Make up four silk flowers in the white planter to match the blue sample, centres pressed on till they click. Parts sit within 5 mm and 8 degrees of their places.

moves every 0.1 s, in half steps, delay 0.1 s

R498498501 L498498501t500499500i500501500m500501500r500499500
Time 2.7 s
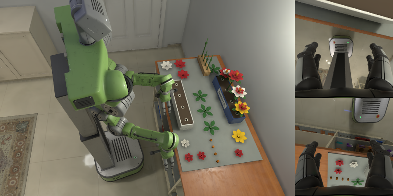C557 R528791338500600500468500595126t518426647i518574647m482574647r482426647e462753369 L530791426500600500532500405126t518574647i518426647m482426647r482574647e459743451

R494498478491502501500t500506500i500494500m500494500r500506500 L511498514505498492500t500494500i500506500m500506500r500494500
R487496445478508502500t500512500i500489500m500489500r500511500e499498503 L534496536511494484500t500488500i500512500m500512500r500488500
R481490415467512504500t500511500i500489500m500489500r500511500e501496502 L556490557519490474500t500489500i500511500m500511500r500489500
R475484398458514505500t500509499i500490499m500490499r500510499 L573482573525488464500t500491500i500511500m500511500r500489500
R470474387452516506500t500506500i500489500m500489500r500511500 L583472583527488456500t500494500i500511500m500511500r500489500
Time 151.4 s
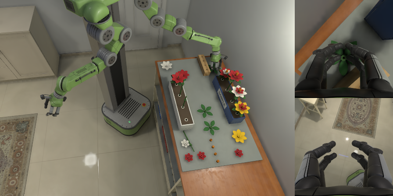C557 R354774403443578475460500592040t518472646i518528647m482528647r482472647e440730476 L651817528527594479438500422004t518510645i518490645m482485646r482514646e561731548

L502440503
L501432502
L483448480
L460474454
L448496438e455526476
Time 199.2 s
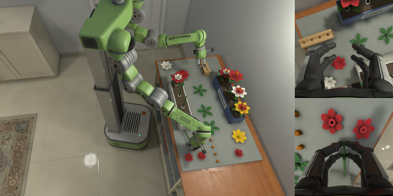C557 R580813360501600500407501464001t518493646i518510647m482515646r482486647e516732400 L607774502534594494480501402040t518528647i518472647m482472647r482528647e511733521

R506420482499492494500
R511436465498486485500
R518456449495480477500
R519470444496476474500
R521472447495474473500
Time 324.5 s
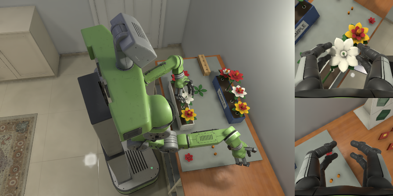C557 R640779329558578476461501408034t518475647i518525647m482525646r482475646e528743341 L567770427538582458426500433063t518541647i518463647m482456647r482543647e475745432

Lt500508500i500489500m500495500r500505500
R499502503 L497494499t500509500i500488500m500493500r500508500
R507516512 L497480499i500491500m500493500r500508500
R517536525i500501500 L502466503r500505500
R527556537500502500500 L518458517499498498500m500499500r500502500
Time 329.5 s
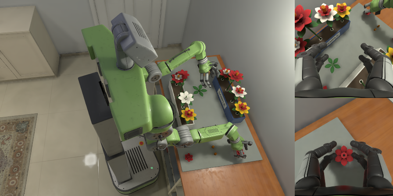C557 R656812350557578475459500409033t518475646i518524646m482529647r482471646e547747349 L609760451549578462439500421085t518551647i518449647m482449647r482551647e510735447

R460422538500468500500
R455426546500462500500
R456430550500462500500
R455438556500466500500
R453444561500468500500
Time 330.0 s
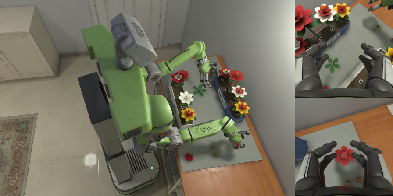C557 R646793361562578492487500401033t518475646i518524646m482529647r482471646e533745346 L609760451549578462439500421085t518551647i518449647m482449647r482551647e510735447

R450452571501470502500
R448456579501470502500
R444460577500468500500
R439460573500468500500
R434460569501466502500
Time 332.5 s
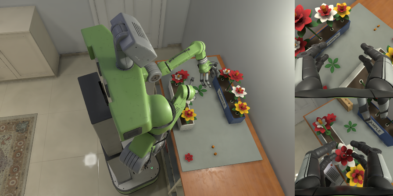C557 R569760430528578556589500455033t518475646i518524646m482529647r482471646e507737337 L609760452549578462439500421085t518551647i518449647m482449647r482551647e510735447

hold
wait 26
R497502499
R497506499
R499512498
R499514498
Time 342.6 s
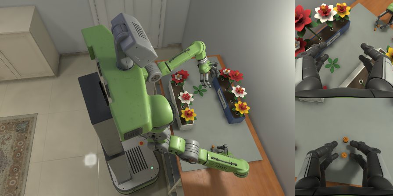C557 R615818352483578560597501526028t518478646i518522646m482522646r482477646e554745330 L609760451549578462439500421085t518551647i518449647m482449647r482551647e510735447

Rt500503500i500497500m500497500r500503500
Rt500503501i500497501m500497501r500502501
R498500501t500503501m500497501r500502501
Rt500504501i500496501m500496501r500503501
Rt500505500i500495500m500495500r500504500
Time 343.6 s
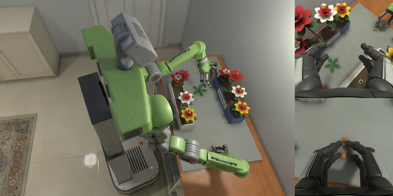C557 R615818352483578560597500526006t518489647i518511647m482513647r482484647e554745330 L609760451549578462439500421085t518551647i518449647m482449647r482551647e510735447

R497496499r500508497
R497482499
R497466502
R494446513500504500500
R487434529500510500500
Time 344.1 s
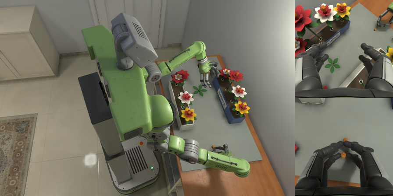C557 R615815352484578560597500526000t518492645i518507644m482513647r482485646e553744330 L609760451549578462439500421085t518551647i518449647m482449647r482551647e510735447

R485430552500514500500
R481436573500518500500
R483444588501522502500
R486452593503524501500
R487456594503524501500
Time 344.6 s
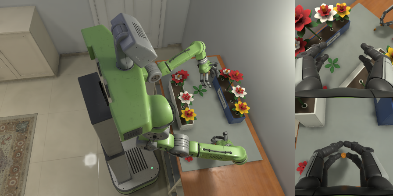C557 R612799367493579561599500511000t518492645i518507644m482513647r482485646e540741337 L609760451549578462439500421085t518551647i518449647m482449647r482551647e510735447

R485458594503524501500
R484458592503524501500
R481456591502524499500
R477454589502524499500
R473450587502526499500
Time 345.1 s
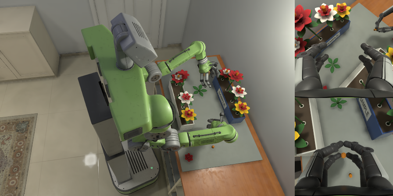C557 R609787392507579561599500489000t518492645i518507644m482513647r482485646e529740343 L609760451549578462439500421085t518551647i518449647m482449647r482551647e510735447

R466446582502526499500
R458444577502524499500
R451440570503524501500
R445438564501526502500
R439438558500528500500
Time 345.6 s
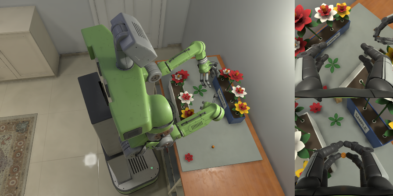C557 R601773413521578558594500466000t518492645i518507644m482513647r482485646e518737344 L609760452549578462439500421085t518551647i518449647m482449647r482551647e510735447

R435440554502530499500
R428444544503532501500
R423448531501534502500
R418456515500534500500
R417468502500534500500
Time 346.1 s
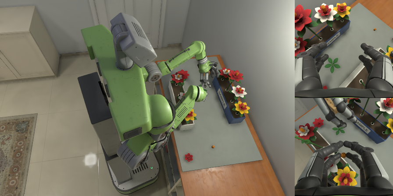C557 R583758426537578550580500440000t518492645i518507644m482513647r482485646e511735341 L609760452549578462439500421085t518551647i518449647m482449647r482551647e510735447

R426494498501532502500
R443516502499528503500
R466530506498518501500
R485534507500510500500
R495524503
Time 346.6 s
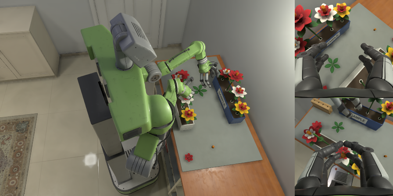C557 R567757427549578539562500422000t518492645i518507644m482513647r482485646e508735336 L609760451549578462439500421085t518551647i518449647m482449647r482551647e510735447

Re508560525
hold
hold
Re510558527
hold
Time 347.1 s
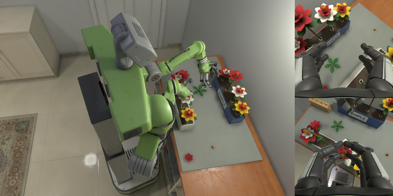C557 R567760427549578538561500421000t518492645i518507644m482513647r482485646e508736336 L609760452549578462439500421085t518551647i518449647m482449647r482551647e510735447

hold
R508498505
R515498509
R512500509
R505502504
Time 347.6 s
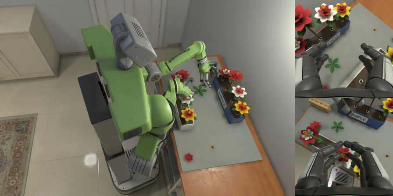C557 R569760429549578538561500421000t518492645i518507644m482513647r482485646e509736338 L609760452549578462439500421085t518551647i518449647m482449647r482551647e510735447

R501504502
R499504498
R498508497
R496510498
R497510499
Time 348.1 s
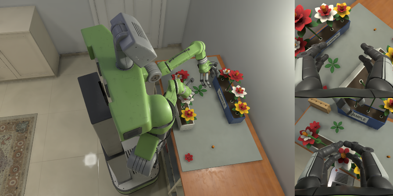C557 R570762429549578538561500421000t518492645i518507644m482513647r482485646e509737338 L609760452549578462439500421085t518551647i518449647m482449647r482551647e510735447

R497508499
R499506498
hold
Re506540517
hold
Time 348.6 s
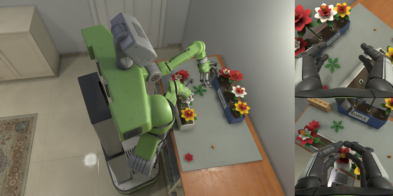C557 R570764429549578538561500421000t518492645i518507644m482513647r482485646e509737338 L609760452549578462439500421085t518551647i518449647m482449647r482551647e510735447

hold
Re505518511
R497498499
hold
hold
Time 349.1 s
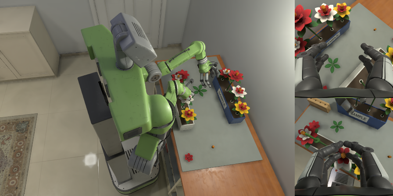C557 R569764429549578538561500421000t518492645i518507644m482513647r482485646e509741339 L609760452549578462439500421085t518551647i518449647m482449647r482551647e510735447

R499500498
R499502498t500497500i500503500m500496498r500504498
Rt500491501i500510501m500504499r500498499
Rt500487501i500514502m500509500r500494500e502510508
Rt500489501i500512502m500509500r500493500
Rt500494501r500495501
R497496499t500503501i500498501m500497501r500502501
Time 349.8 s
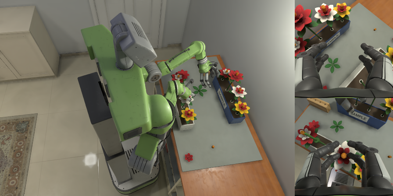C557 R570764429549578538561500421022t518480646i518518646m482519646r482480646e509742339 L609760452549578462439500421085t518551647i518449647m482449647r482551647e510735447

R497484499m500496500
R496472498t500505500i500496500m500495500r500505500
R495468496t500506500i500495500m500494500r500506500
R493474497t500506500i500495500r500505500
R493482497t500506500i500495500m500495500r500505500
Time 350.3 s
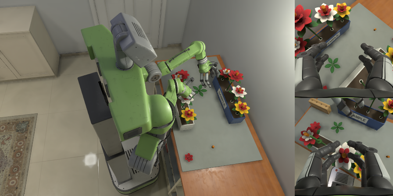C557 R569759429549578538561500421016t518485647i518516647m482516647r482483647e510741340 L609760452549578462439500421085t518551647i518449647m482449647r482551647e510735447

R496488498t500506500i500495500m500494500r500506500
Rt500506500i500495500m500494500r500506500e505518516
R499500498t500505500i500495500m500494500r500506500
R499504498i500495500m500494500r500506500
R497506499t500504498i500495498m500495498r500505498
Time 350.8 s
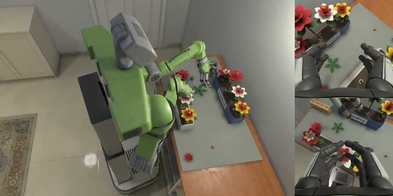C557 R569757429549578538561500421000t518494647i518509647m482508647r482492647e510741341 L609760452549578462439500421085t518551647i518449647m482449647r482551647e510735447

R497506499t500514493i500481490m500482490r500518490
R499506498t500517491i500477487m500477487r500523487
R499506498t500509496i500487494m500488494r500512494
R497508499t500502498i500495498m500496498r500504498
R497508499i500496498
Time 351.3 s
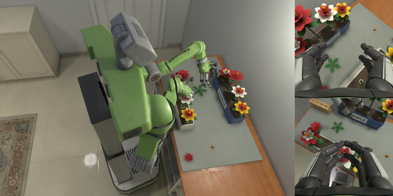C557 R569759429549578538561500421000t518496646i518507646m482505646r482494646e510742340 L609760452549578462439500421085t518551647i518449647m482449647r482551647e510735447

R499508498m500496498r500504498
R499508498t500503499m500496498r500504498
R497510499t500503499
R496514498
R498516497
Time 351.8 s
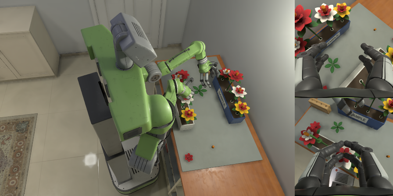C557 R569761429550578538561500421000t518495646i518507646m482506646r482493646e510742340 L609760452549578462439500421085t518551647i518449647m482449647r482551647e510735447

R499520498
R499524498i500496498m500497499
hold
Rr500504499
R501516497
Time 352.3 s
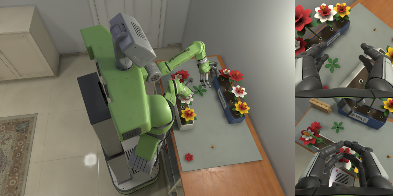C557 R568761429550577539561501421000t518495646i518507646m482506645r482493646e510743339 L609760451549578462439500421085t518551647i518449647m482449647r482551647e511735447

R501510497
R499504498i500496499
R499500498
R499494498
R497488499i500496498
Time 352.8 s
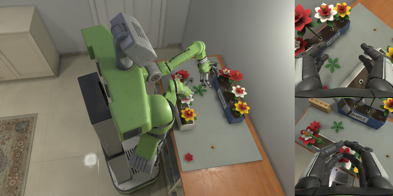C557 R569761429549578538561500421000t518495646i518508646m482506645r482493646e510742340 L609760452549578462439500421085t518551647i518449647m482449647r482551647e511735447

R497480499t500502498
R497478499
R497484499
Ri500497499
hold
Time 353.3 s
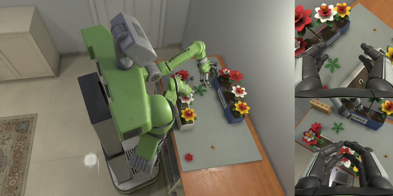C557 R569757429549578538561500421000t518494646i518507646m482506646r482493646e510741341 L609760452549578462439500421085t518551647i518449647m482449647r482551647e510735447

hold
R515496491t500499500i500500499m500499499r500501499
R536492483t500487501i500512501m500511501r500489501
R558494472500498500500t500475501i500525501m500525501r500476501
R573502462500494500500t500473501i500527501m500527501r500473501
R583514456500488500500t500483500i500518500r500481500
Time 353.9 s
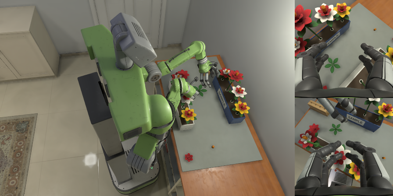C557 R576756426549578538561500421020t518481647i518517647m482516646r482484647e511741342 L609760452549578462439500421085t518551647i518449647m482449647r482551647e510735447

R587522451500484500500
R589528450500484500500
R588528453501484497500m500501500
R588528453501484497500t500501500i500499500r500501500
R588528453499486498500i500499500r500501500
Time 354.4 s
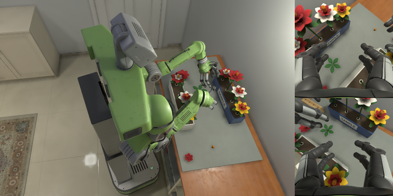C557 R599762414543578545572501430055t518465647i518535647m482535647r482465647e515743344 L609760452549578462439500421085t518551647i518449647m482449647r482551647e510735447

R583528444499486498500m500499500
R572530435500486500500t500501500
R554530420500486500500
R535530408499488498500
R518530402501488497500
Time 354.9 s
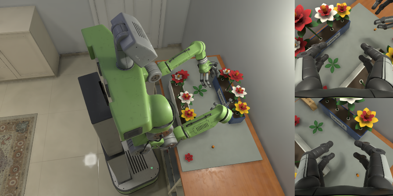C557 R619770400536579550580501440053t518466647i518535647m482534647r482466647e526743345 L609760452549578462439500421085t518551647i518449647m482449647r482551647e510735447

R507530400499488498500
R501528398500490500500
R497526399500490500500
R492526399498490501500
R489524399498492501500
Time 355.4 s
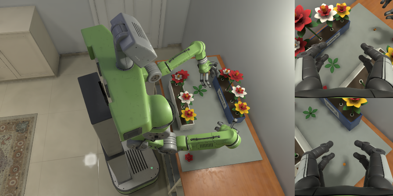C557 R622778371531578555587501450053t518466647i518535647m482534647r482466647e527745339 L609760451549578462439500421085t518551647i518449647m482449647r482551647e510735447

R485520399500492500500
R482518398500492500500
R481518399497492499500
R476518400498492501500
R466520406498490501500
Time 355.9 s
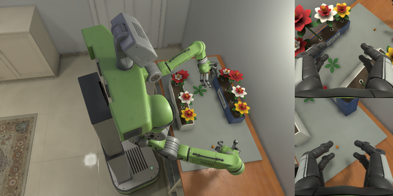C557 R619784344527578557590500457053t518466647i518535647m482534647r482466647e529744333 L609760451549578462439500421085t518551647i518449647m482449647r482551647e510735447

R452524414498490501500
R431526434498490501500
R413528454498490501500
R403526475498490501500
R397526493498492501500
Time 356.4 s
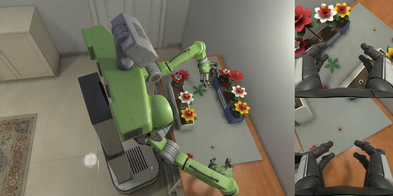C557 R604791324522578559594500465053t518466647i518535647m482534647r482466647e526744329 L609760451549579462439500421085t518551647i518449647m482449647r482551647e510735447

R397526500498492501500
R398526502499490503500
R402526501499490503500
R409524502501492502500
R428518502501494502500
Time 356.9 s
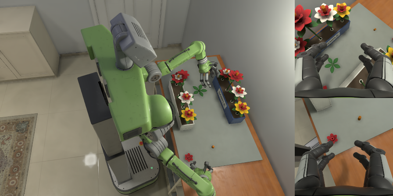C557 R577798322517578560596500473053t518466647i518535647m482534647r482466647e512745338 L609760452549578462439500421085t518551647i518449647m482449647r482551647e510735447

R447514502
R471508502
hold
hold
hold
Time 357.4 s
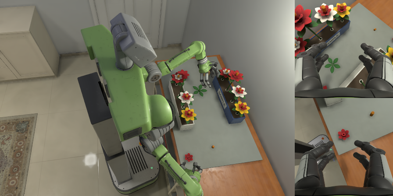C557 R566801322516578561597500475053t518466647i518535647m482534647r482466647e507744343 L609760452549578462439500421085t518551647i518449647m482449647r482551647e510735447

R497500499500498500500 B501503505
B504511519
B507520536
B509525545
B508523541
